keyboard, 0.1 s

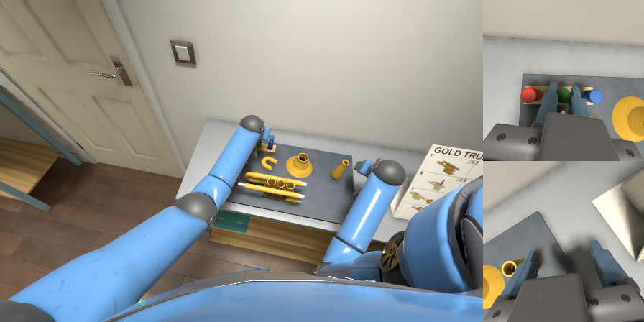R 461 702 396, 32 82 48, 83 0 -56, 80. L 76 715 582, 19 82 54, 94 0 -34, 21. Base. Camera 831, 0 84 54, 100 0 0

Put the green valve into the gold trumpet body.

L> d1 r16 s4 i1 x6
